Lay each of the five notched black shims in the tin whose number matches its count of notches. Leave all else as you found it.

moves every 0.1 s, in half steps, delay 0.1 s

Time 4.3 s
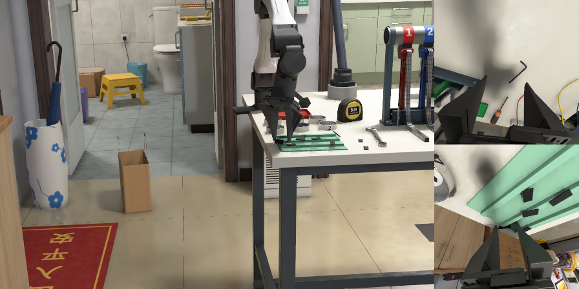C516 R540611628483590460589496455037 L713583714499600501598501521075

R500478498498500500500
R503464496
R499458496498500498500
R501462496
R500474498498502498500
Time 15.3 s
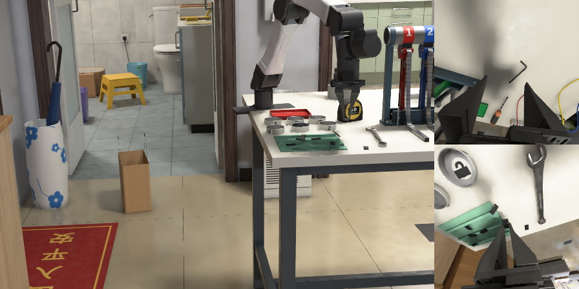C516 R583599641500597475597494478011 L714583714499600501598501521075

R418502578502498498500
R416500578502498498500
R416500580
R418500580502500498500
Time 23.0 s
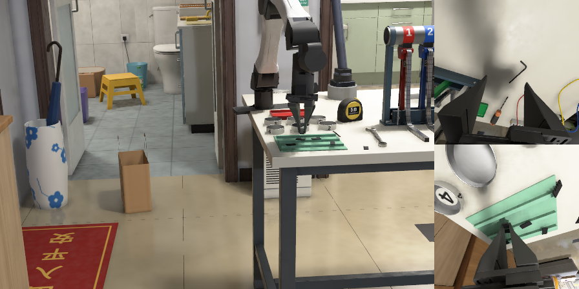C516 R555606637498596473597495476011 L713583713499600501598501521075

R502468584500500500497
R503488600500500500497
R503498602500500500504
R502502604
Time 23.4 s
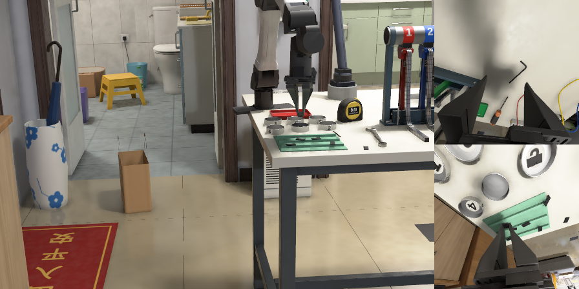C516 R556599651498596471597495476011 L713583713499600501598501521075

R502502604502500500500
R501504604
R501512592502502500500
R499522569
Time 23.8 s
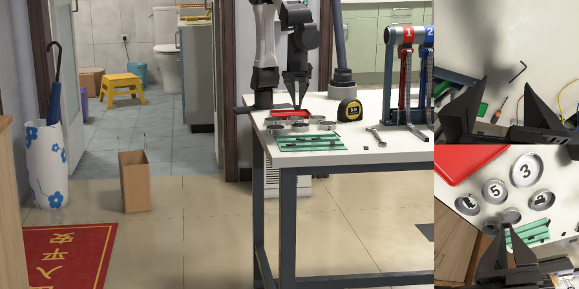C516 R556599671499596473597495476011 L713583713499600501598501521075

R499522538
R499514518
R501506506498500500500
R500504500
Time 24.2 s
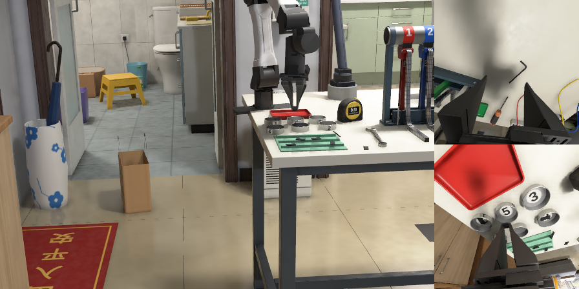C516 R556603681498597474597495475011 L713583713499600501598501521075

hold
hold
hold
R500512500
R500526500500500502500
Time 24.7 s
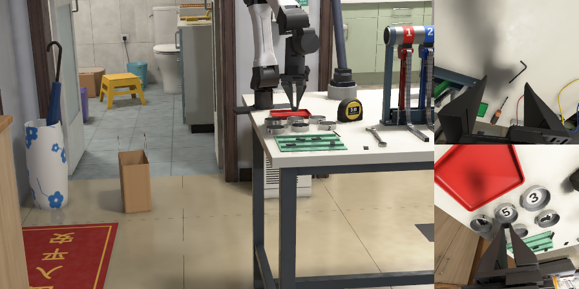C516 R556603681499596474597495475011 L713583713499600501598501521075

R500536502
R502538500
R500532500
R500526500
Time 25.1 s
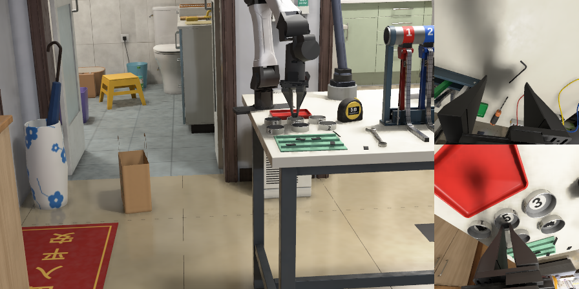C516 R556609681498596473597495476011 L713583713499600501598501521075

R500516500
R498512500
R498506500
hold
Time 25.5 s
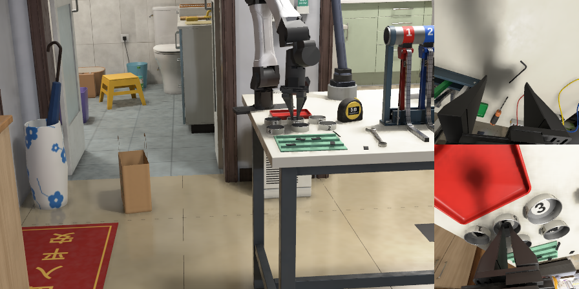C516 R556612681498596473597495475011 L713583713499600501598501521075

hold
R498504502502500500510
R500504502502500500509
hold
R498502500
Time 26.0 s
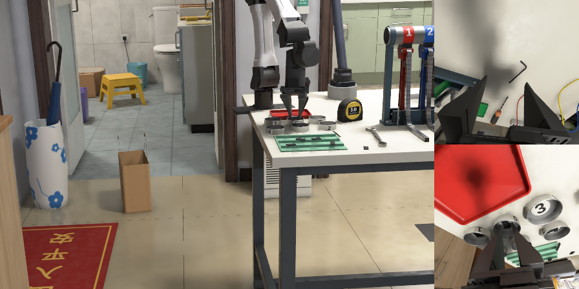C516 R557612681498596474597495476020 L713583713499600501598501521075

R498492500500500500500
R501476496498500500500
R504458491496500499500
R509444483
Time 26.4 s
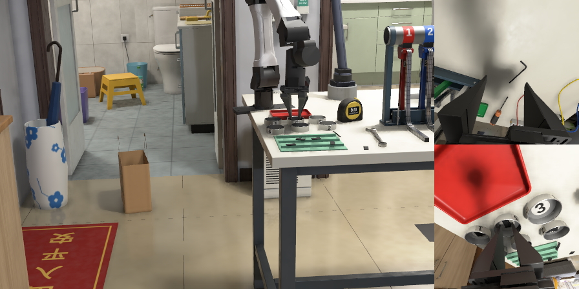C516 R556611681498597474597495475020 L713583713499600501598501521075

R519444467498500502500
R534454441
R546470417498498502500
R550486408498496502500
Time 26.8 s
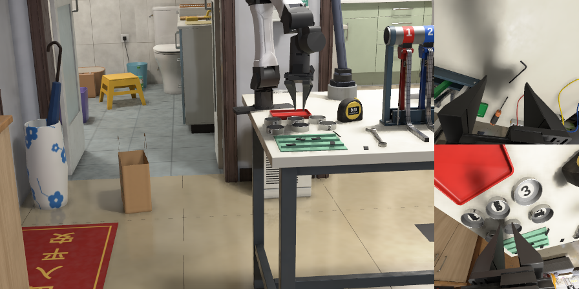C516 R560601674498596472597495476020 L713583713499600501598501521075

R553496406498496502500
R554500409
R554502409500498502500
R554502407500498502500
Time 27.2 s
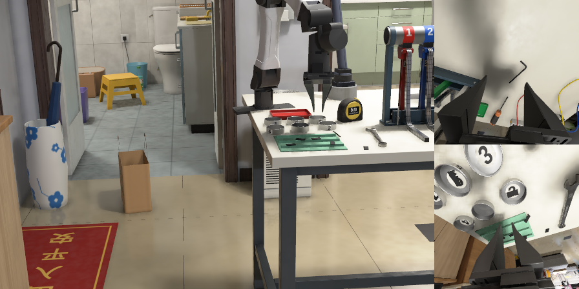C516 R571599655499595469597494478020 L713583713499600501598501521075

R554504409500498502500
R554504407497498504500
R552506408
R549510412500498502500
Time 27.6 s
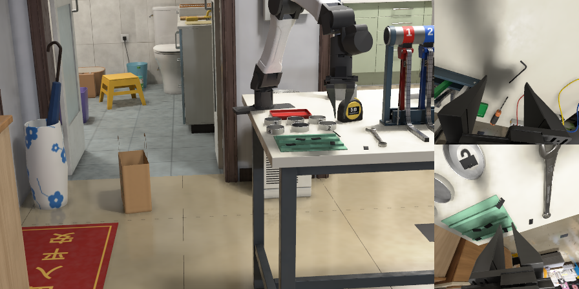C516 R582599636499594467598494480020 L713583713499600501598501521075

R543518423500498502500
R536526438
R527534454502498502500
R515540472
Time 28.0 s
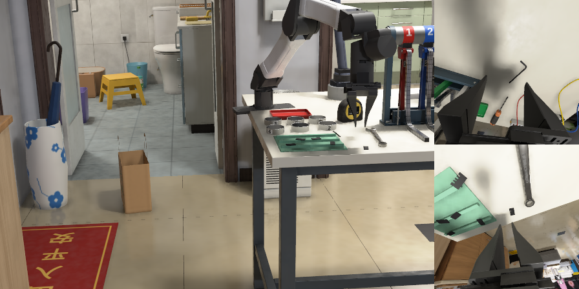C516 R591601620499593464598494481020 L713583713499600501598501521075

R506536489504498503500
R502520498
hold
R502506502
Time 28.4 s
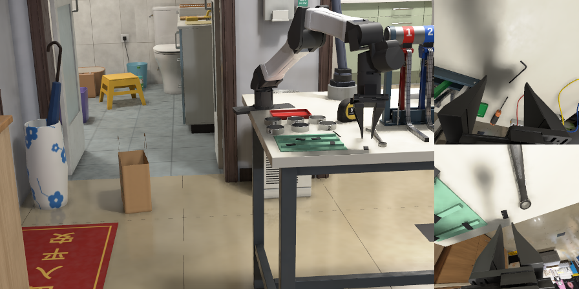C516 R593606616499594465598494482020 L713583713499600501598501521075

hold
hold
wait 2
R500508502500498502505
R500514500
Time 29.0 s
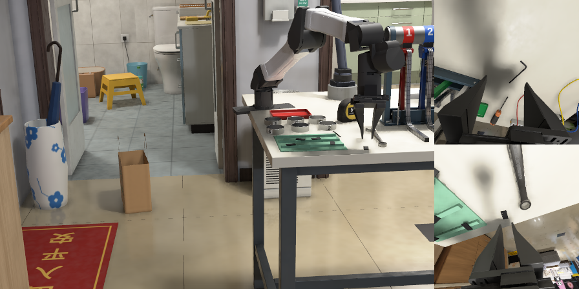C516 R593606616499594465598494482020 L713583713499600501598501521075

R498522502
R500522502
R504522503
R500514500
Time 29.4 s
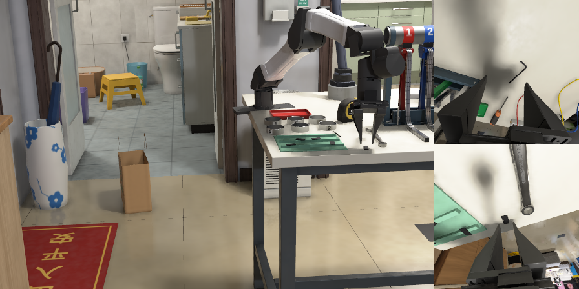C516 R593611616498594465598495482025 L713583713499600501598501521075

R500504498
R500506498
hold
hold
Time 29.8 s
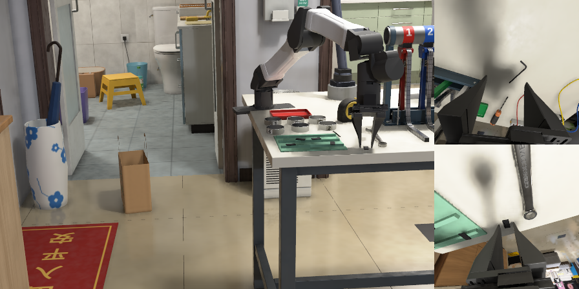C516 R593612616498594465598495482025 L713583713499600501598501521075

R502506498498500500484
hold
hold
R500508500500498500497
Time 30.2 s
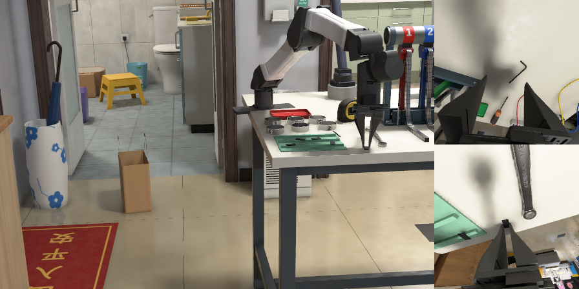C516 R593612616499594465598495482011 L713583713499600501598501521075

hold
R504508501500500500497
R502508500
R500506500500500500500
hold
R502508500
hold
R500504500
R500492500
R502474502
R501448506498502500500
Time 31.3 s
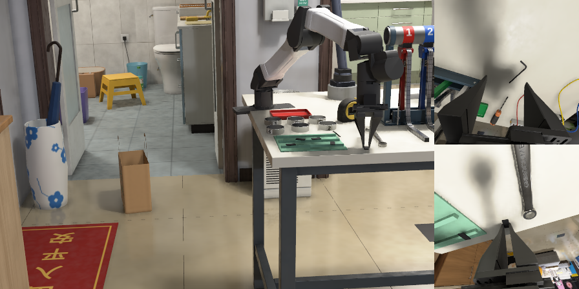C516 R593612616499593465598494482011 L713583713499600501598501521075

R498432512496504499500
R491438537498510500500
R484452564498514500500
R473470587500518500500
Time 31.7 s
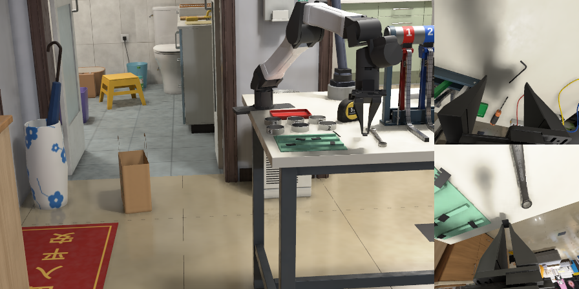C516 R592602619498593464598494479011 L713583713499600501598501521075

R471484596500522498500
R468494602500524498500
R467500610500524500500
R466502612500524500500
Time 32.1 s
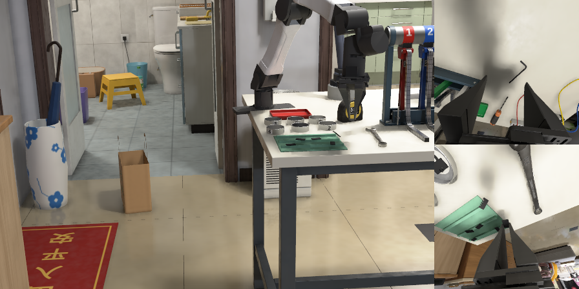C516 R587598637494594466594494466011 L713583713499600501598501521075

R467500610500526500500
R465500609502526500500
R465500609502524500500
R465502611502524500500
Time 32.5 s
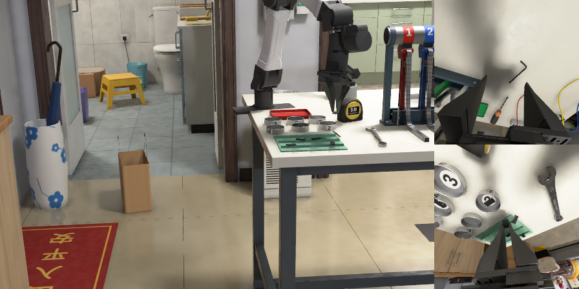C516 R580599659488594469587495451011 L713583713499600501598501521075

R466506605502524500500
R474516585502520500500
R480524561500514500500
R489520535
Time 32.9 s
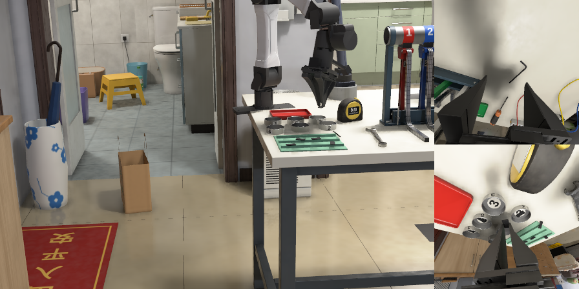C516 R574600679484595472578495438011 L713583713499600501598501521075

R495510513
hold
hold
R500500500
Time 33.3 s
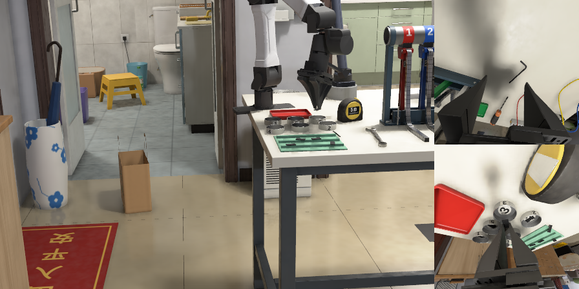C516 R573603683483595473576496436011 L713583713499600501598501521075

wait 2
R500514502500502500500
R501528504502502500500
R501538504
R504538503502500500500
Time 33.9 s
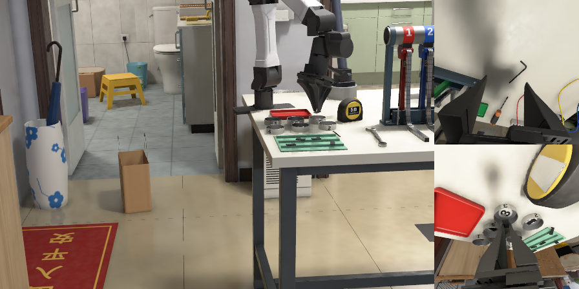C516 R573606684483595474576496435011 L713583713499600501598501521075

R502534502
R502526502
R502518502
R502510502
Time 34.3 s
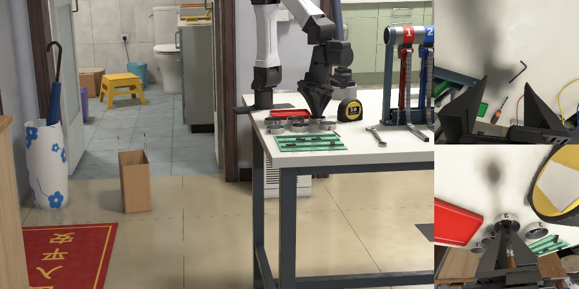C516 R573611684483595474576496435011 L713583713499600501598501521075

R502506502
hold
hold
R502504502500500500509
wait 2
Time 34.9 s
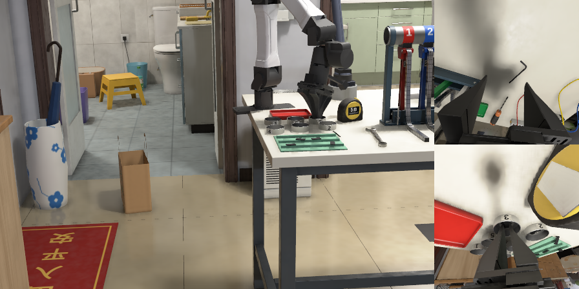C516 R573612684483595474576496435018 L713583713499600501598501521075

hold
R500494500500500498500
R503478496498500498500
R505458493498502498500
R503442484498506498500
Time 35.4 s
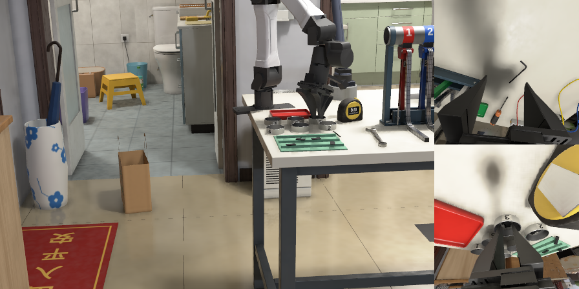C516 R573611684483595475576496435020 L713583713499600501598501521075

R504442468498512500500
R503454443500522502500
R506472424502530502500
R508488414502536502500
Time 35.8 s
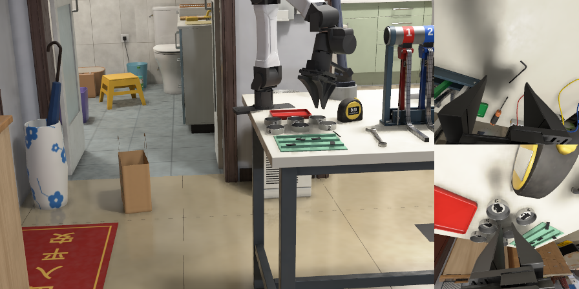C516 R574601678481595475571495429020 L713583713499600501598501521075

R509496412502538502500
R509500408502538502500
R512504407502538500500
R513508411502538500500
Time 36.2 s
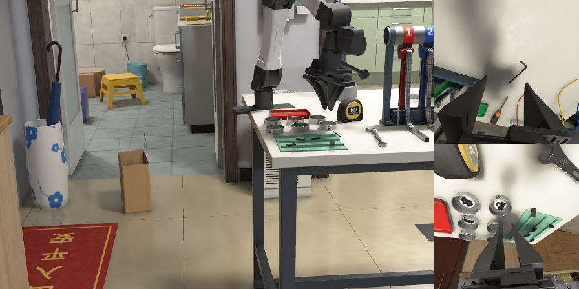C516 R577599661475595481552496414020 L713583713499600501598501521075

R511516423504532501500
R507528442504524501500
R502530466502516500500
R500520488
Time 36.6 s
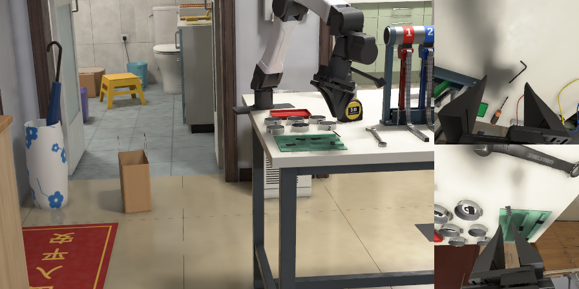C516 R579602645472595487532497405020 L713583713499600501598501521075

R501510496502504498500
hold
hold
hold
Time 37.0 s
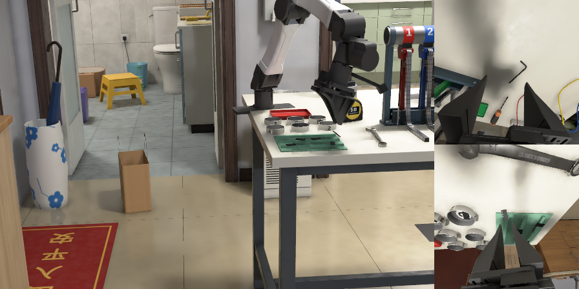C516 R579604643472595489529497404020 L713583713499600501598501521075

R500514498502502498507
R498524500
R498530500
R498530502
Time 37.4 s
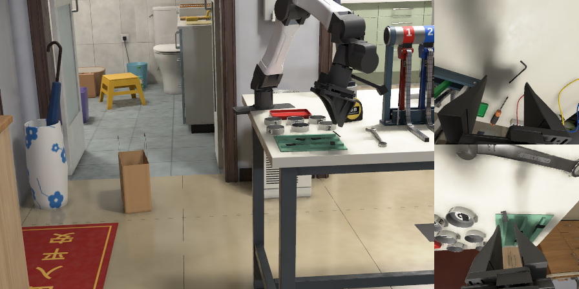C516 R579606643473596489529497404027 L713583713499600501598501521075

R500526502
R500522502
R500516500
R500512500
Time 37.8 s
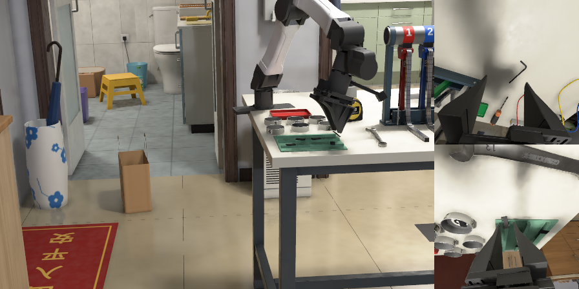C516 R579610643472596489529498404027 L713583713499600501598501521075

hold
hold
hold
R500508500502502498482
hold
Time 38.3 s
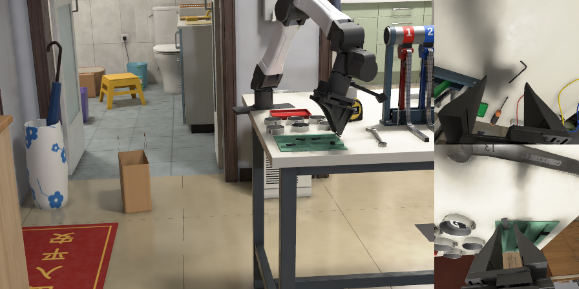C516 R579611643472596489529498404027 L713583713499600501598501521075

hold
R500506498500500500497
hold
R498506500500500500497
R500506500500500500497
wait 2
R500484498498500498500
R500462498
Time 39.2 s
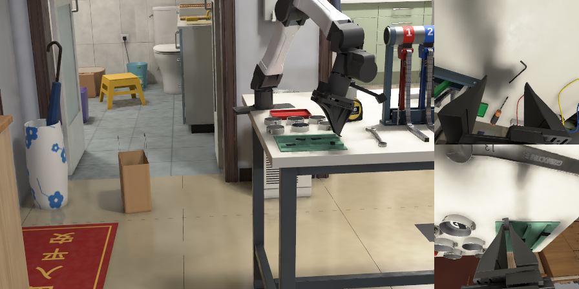C516 R579611643473596490528498404011 L713583713499600501598501521075

R492444500497496495500
R475436505497492493500
R443448522500486490500
R416470537505478487500
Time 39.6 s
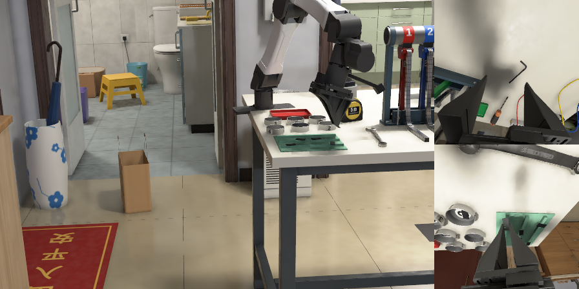C516 R577603644475596489531497405011 L713583713499600501598501521075

R400490546507474485500
R398498544507472483500
R396500543505472483500
R402500542505472483500
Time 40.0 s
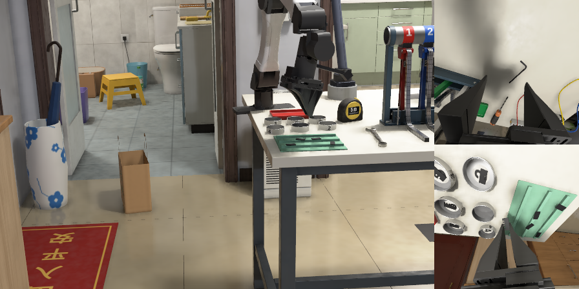C516 R558599651486598489545497411011 L713583713499600501598501521075

R416506537505476485500
R436512526504482489500
R462512515501490492500
R484506507
